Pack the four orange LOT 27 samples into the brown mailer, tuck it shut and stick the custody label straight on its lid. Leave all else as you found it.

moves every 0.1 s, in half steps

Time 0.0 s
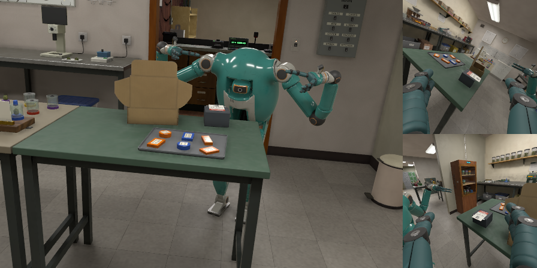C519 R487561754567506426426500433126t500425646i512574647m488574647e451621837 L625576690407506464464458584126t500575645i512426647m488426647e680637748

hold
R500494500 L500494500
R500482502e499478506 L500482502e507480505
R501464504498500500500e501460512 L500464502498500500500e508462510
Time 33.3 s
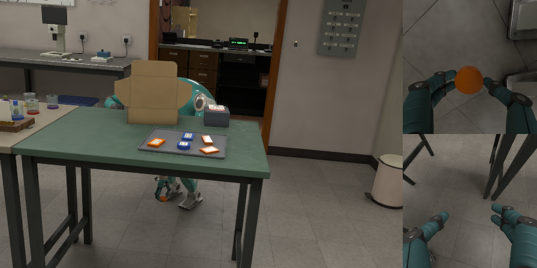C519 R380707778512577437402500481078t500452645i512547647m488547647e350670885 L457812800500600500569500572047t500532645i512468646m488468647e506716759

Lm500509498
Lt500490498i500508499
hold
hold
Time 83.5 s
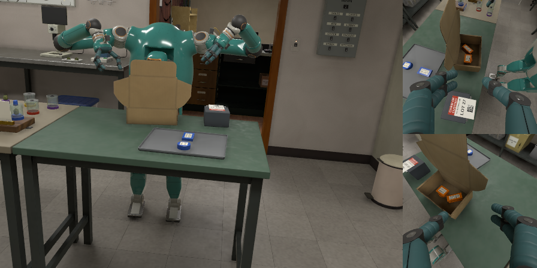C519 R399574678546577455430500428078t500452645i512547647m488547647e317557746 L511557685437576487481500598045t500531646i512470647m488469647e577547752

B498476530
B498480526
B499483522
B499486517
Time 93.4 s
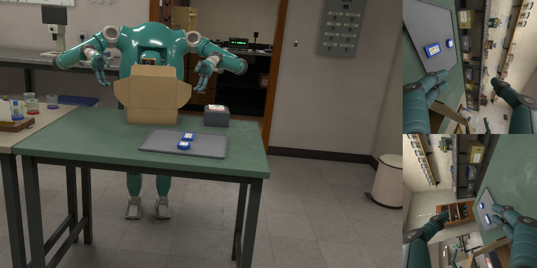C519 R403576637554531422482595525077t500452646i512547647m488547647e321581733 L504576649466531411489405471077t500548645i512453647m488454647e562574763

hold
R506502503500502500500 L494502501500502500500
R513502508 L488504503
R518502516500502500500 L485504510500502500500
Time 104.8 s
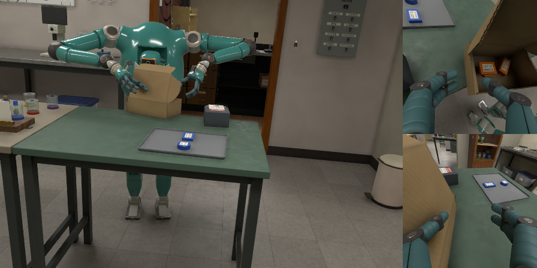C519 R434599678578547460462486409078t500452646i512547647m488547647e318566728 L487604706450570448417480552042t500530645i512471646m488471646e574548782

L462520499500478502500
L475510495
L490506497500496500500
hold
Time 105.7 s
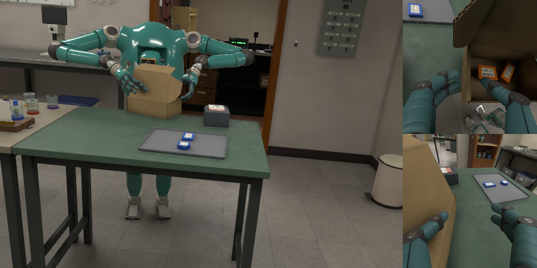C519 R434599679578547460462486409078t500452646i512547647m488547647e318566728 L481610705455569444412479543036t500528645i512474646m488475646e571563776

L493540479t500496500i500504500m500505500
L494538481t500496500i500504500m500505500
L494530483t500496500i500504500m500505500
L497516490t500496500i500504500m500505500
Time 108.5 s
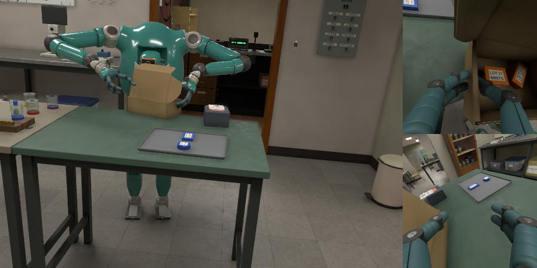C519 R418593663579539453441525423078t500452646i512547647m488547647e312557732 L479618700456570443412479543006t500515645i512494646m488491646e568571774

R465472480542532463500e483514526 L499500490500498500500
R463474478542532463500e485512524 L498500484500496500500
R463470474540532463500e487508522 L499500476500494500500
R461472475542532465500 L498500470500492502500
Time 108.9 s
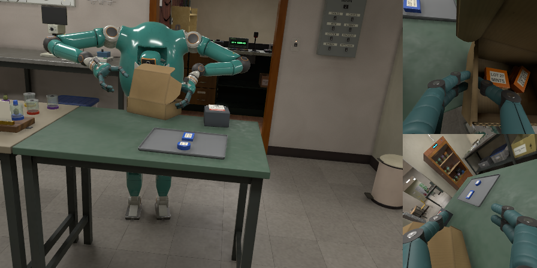C519 R411587659577533446438558448078t500452646i512547647m488547647e309559737 L479619697457570442411479541006t500515645i512494646m488491646e567572771

R461470477542532465500 L498500470500488500500
R463472478542532463500 L499500472500486500500
R465472478542532463500 L499500474500484500500
R465470476542534465500 L499500474500482500500
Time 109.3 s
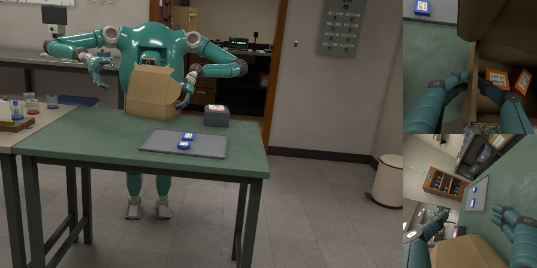C519 R403581654572531438450585484078t500452646i512547647m488547647e307563742 L479619691463570439408479533006t500515645i512494646m488490646e563577768

R465470476540532465500 L497500474500482500500
R467474480536530465500 L497500476500480500500
R474480483529522474500 L498500480500480500500
R482488488520514483500 L498500482498480500500
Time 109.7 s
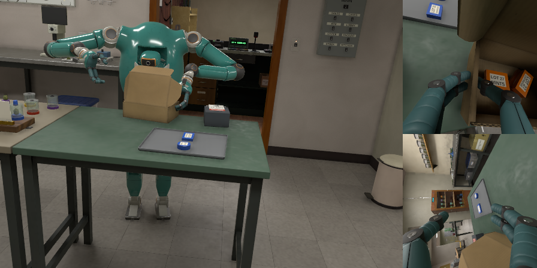C519 R395575649565532432472594518078t500452646i512547647m488547647e307566743 L478618685473570434404479518006t500515645i512494646m488490646e559582763

R491494495509508493500 L500500482498480500500i500506497m500509496
L498500482500480500500
R502500500500500500500 L498500484500480500500
L498500486500480500500
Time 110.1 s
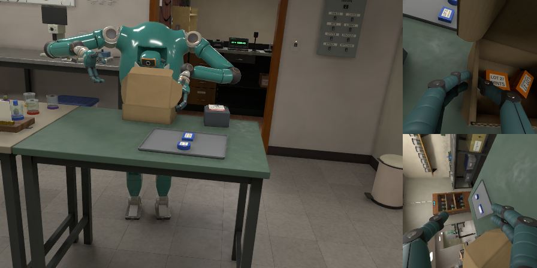C519 R395575649565533431475594521078t500452646i512547647m488547647e307566743 L478618681483569430402479503006t500515645i512494646m488490646e554587760

L499500488500482500500
L497500490500484500500
L499500492500488500500
hold
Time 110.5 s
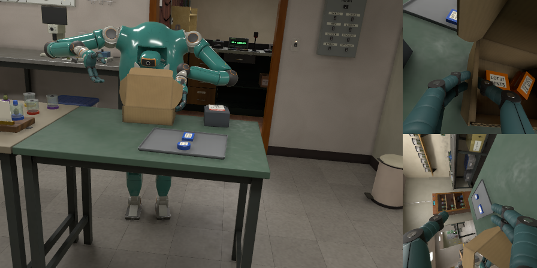C519 R395575649565533431475594521078t500452646i512547647m488547647e307566743 L478618679490569429402480494006t500515645i512494646m488490646e549590757

L500500498500496500500
hold
hold
hold
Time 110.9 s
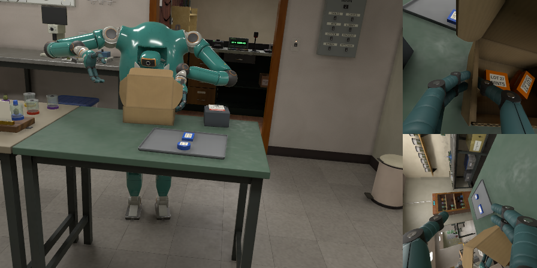C519 R395575649565533431475594521078t500452646i512547647m488547647e307566743 L478618679491569429402480492006t500515645i512494646m488490646e549591756

L500500498500498502500
L500500496500494502500
L499500492500488500500
L499500490500484500500t500493497i500504498m500508497
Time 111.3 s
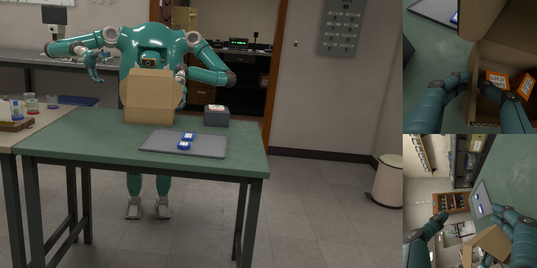C519 R395575649565533431475594521078t500452646i512547647m488547647e307566743 L478618678495570428403479487006t500515645i512494646m488490646e547592755

L499500492500486500500t500498499i500501499m500503499
L500500496500490500500t500501500i500499500m500499500
L500500498t500502500i500498500m500498500
Lt500503500i500497500m500497500
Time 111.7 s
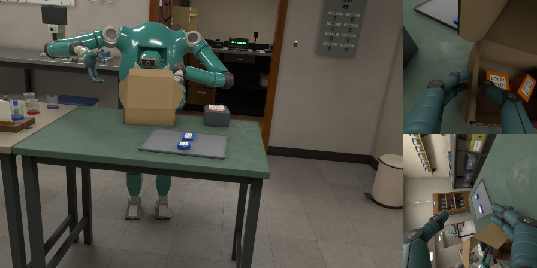C519 R395575649565533431475594521078t500452646i512547647m488547647e307566743 L478618677499570428404479481010t500517645i512493646m488488646e544593753

L500498502t500504500i500495500m500496500
L501492506t500504500i500492500m500495500
L500482514t500512500i500483500m500487500
R500500502 L500472520t500519501i500478501m500480501
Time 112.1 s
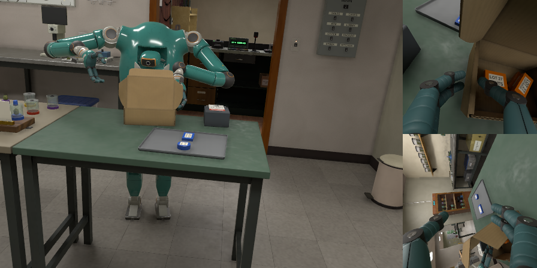C519 R395575649565533431475594521078t500452646i512547647m488547647e307566743 L478616679499569428404479481029t500526645i512481646m488480646e544593753

R509506505500502498500 L501464526t500525501i500472501m500475501
R521514508500504498500 L501458528500500502500t500520500i500476500m500477500
R542528515502508496500e527558491 L507446523501502512500t500510500
R559534519501510494500 L516436514505502524500
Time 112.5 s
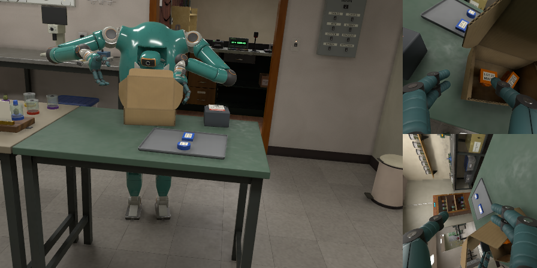C519 R401579651562532429478595523078t500452646i512547647m488547647e309573743 L479605685494570429405474482076t500548646i512455647m488455647e547590753

R553526518500510496500 L530436498507502541500
R536514512500506498500 L538438483507500554500
R519504506 L542440481499494559500
R508504501 L540446483491486560500
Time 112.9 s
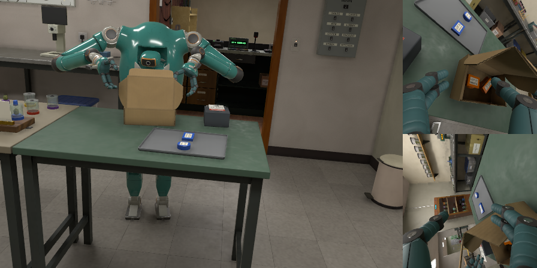C519 R408582653560531426480595524078t500452646i512547647m488547647e316585741 L486593682472566430419444480077t500548646i512453646m488453647e557585764

L540456477489480560500
L538464465491476558500
L532470452493476557500
L523476445495476555500
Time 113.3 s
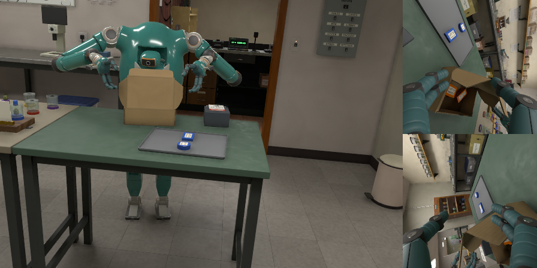C519 R408582653560531426480595524078t500452646i512547647m488547647e317585741 L494584673459543420460412473077t500548646i512453646m488453646e557593774

L509484444496476549500
L496488452497478541500
L490492467497486525500
L490496481497494510500
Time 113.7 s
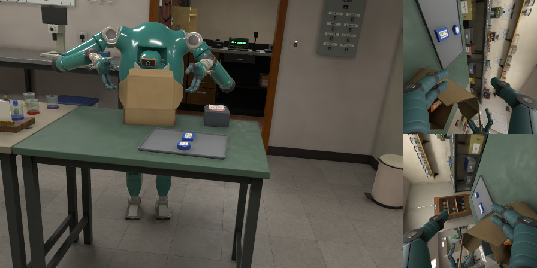C519 R408582653560531426480595524078t500452646i512547647m488547647e317585741 L494581664460531414486405472077t500548646i512453646m488453646e548602771

L493498491
hold
hold
hold
R502500504500502500500 L494502503
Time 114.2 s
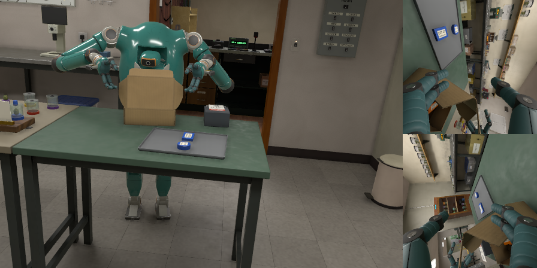C519 R408582653560531426480595524078t500452646i512547647m488547647e317585741 L493581664460531414487405472077t500548646i512453646m488453646e546603770

R505498509 L488502503
R510498517500504500500 L481502506500502500500
R515500522 L473500509500504500500
R521502522500500500500 L469500510500506500500
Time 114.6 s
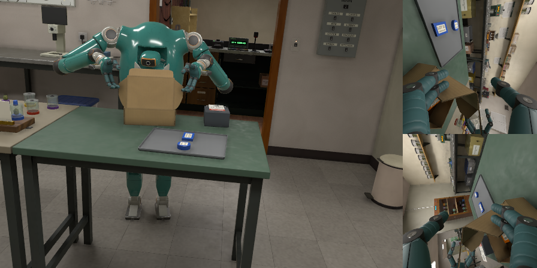C519 R410582657559531425480595524078t500452646i512547647m488547647e318588741 L488581665458531414486405472077t500548646i512453646m488453646e545604770

R526500519500496502500 L469500510500506498500
R530498516499490506500e504490483 L469498508499510494500
R532496514495486513500e499474478 L466496506498516486500
R534498512489482522500 L464496504495520476500
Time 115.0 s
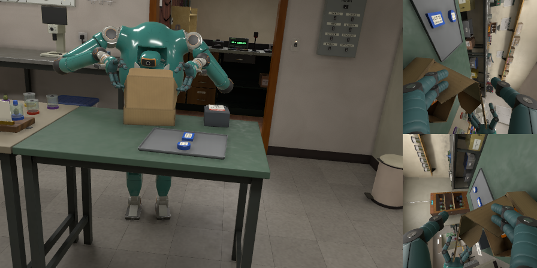C519 R417582660562533429472594520078t500452646i512547647m488548646e320587739 L481581667453533418476406475078t500548646i512453646m488452646e545603767

R536498512484478530500 L462498505492522467500
R534504514482478536500 L465504506491522461500
R532502512482480536500 L466502506489520461500m500502500
R523502509485484528500m500498501 L474502505490516469500
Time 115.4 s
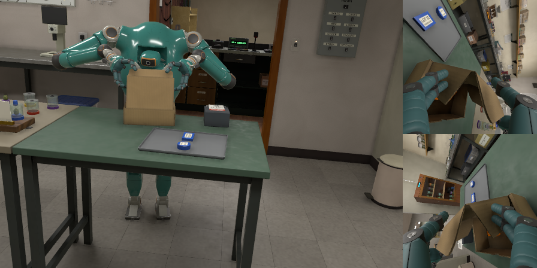C519 R424582663563541434447585502078t500452646i512547647m488548646e321579731 L474581668452541423448415487078t500548646i512453646m488452646e547596761

R515500506490490519500 L484500502494512481500
R508500503495494509500 L492500501497506490500m500503501
Rm500497500 L496500500500502498500
hold
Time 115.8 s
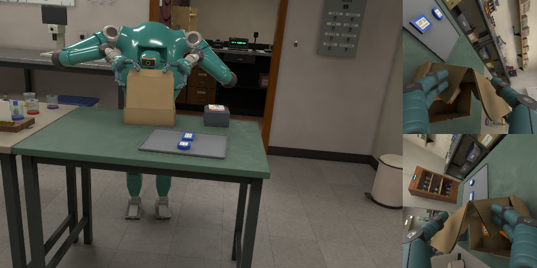C519 R425582664563543435442581497078t500452646i512547647m488548647e322576729 L472582669452543424442419491078t500548646i512453646m488452647e548593758

hold
Rm500497500 Lm500504500
R502500500500500502500 L498500500500500500500
R506502501501498512500m500496500 L494502501503502490500
R511506505503494522500 L490504501506508479500
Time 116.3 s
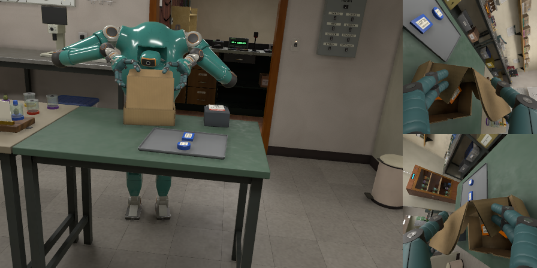C519 R426583664561545435439579497078t500452646i512547647m488548647e322575728 L472582669453545424440421491078t500548646i512453646m488452647e548592757

R511514511499486526500 L487512508503516473500
R510522519495480527500 L488520518499522474500
R505526528492476519500 L489526528494526481500
R500528532489472507500m500498500 L494530531491528489500
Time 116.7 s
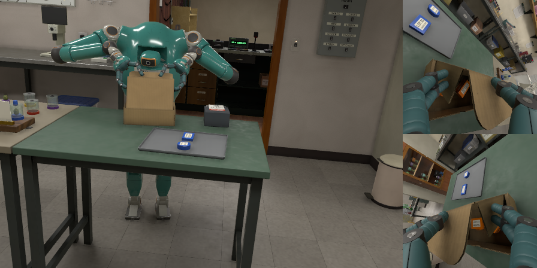C519 R427586667560554441427567488077t500452646i512547647m488546647e323569725 L470585671452553430427432499078t500548646i512453646m488453647e551587755

R496534533484472504500 L496534533487526492500m500504500
R496536531482476504500 L496534531485524492500t500501499
R495536529483478506500 L497536529485524492500
R495536525485480506500e478498521 L501536524485520490500
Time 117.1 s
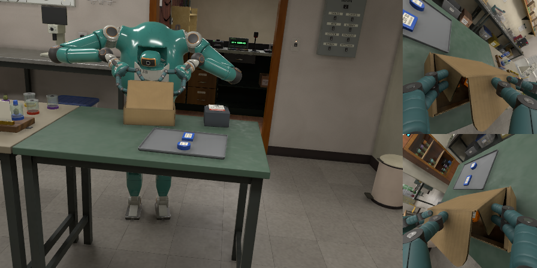C519 R427593674568551447429562467078t500451646i512547647m488547647e317570731 L469592678443550435424438519078t500548645i512453646m488453647e556588764

R494530517486484504500t500501499e484496516 L502528518487514492500e517496526
R495520511490490503500t500502499 L501518512491510495500t500499500
R498508504 L501508506
R500506502m500498500 Lt500498501
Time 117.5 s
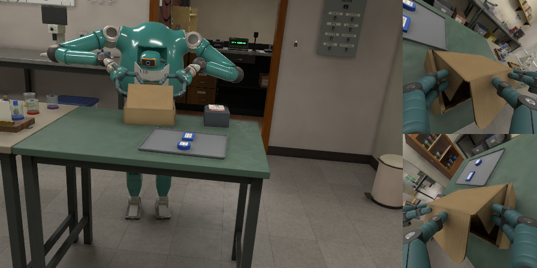C519 R426598677572548450431556455079t500451645i512547647m488547647e314570734 L469597682439548437423445532079t500550645i512453646m488453647e558587768

hold
Rt500503500
R500500500500498500500 Lt500497500
R492500499502494496500t500503501
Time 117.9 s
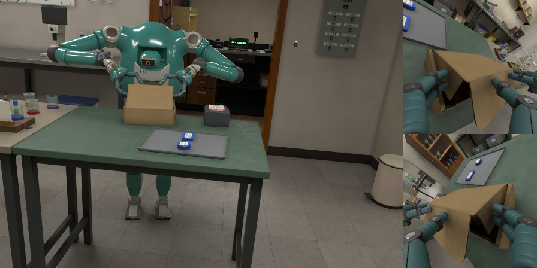C519 R426598677572548450431556454079t500451645i512547647m488547646e314570734 L469597682439548437423444532079t500549646i512453646m488453647e558587768

R482498498501490492500t500503501
R477492495494482497500
R481486492487476506500
R489480489478474517500t500499500m500501500
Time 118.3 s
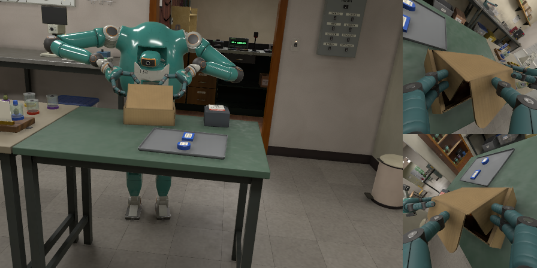C519 R422597677578546457438554444075t500454646i512547647m488545647e311559735 L469597682439548437423444532078t500549645i512453646m488453647e558587768

R499480490469474528500 Lt500497500
R505480491466470532500
R507482493466466532500m500501500
R509484495465464528500
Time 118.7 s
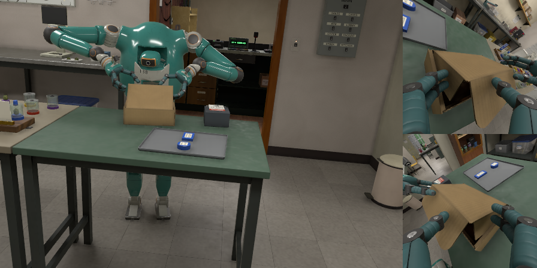C519 R422592675576553463444525421077t500453646i512547647m488546647e313546730 L469597682439548437423444532079t500549645i512453646m488453647e558587768

R512486501464462522500 Lt500496500
R520492512465464514500
R527498523467470508500
R528506529472484503500
